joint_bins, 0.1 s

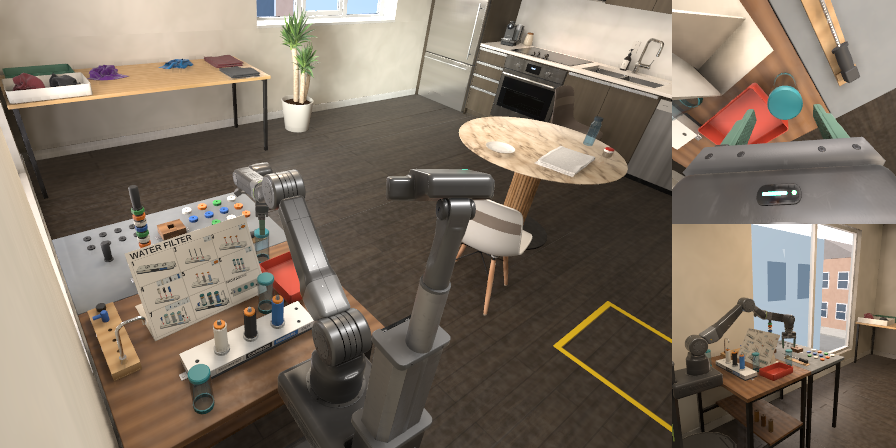R joints 4 64 39 0 77 -68, 759 -115 180, 0 0 -100, 90 -44 0, 83. Torso joints 479. Base. Camera -510 480 1141, 66 -50 -56, -55 -83 8

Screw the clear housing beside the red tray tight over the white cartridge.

128 130 128 128 127 128 174 128 128 128 128
